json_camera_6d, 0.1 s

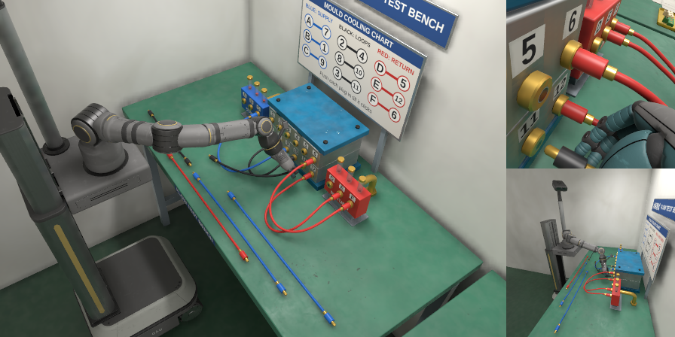R 134 5 1564, 26 37 89, 48 76 -45, 11, tips 14 28 104, 20 53 105, 5 51 105. Base. Camera 1190, 0 -69 -72
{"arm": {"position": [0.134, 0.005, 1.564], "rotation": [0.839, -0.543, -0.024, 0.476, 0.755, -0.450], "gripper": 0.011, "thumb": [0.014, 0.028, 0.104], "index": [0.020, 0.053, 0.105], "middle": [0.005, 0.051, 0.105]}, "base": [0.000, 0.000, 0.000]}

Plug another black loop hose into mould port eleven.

{"arm": {"position": [0.135, 0.004, 1.564], "rotation": [0.839, -0.544, -0.024, 0.476, 0.755, -0.451], "gripper": 0.000, "thumb": [0.015, 0.040, 0.100], "index": [0.019, 0.046, 0.102], "middle": [0.006, 0.046, 0.103]}, "base": [0.000, 0.000, 0.000]}
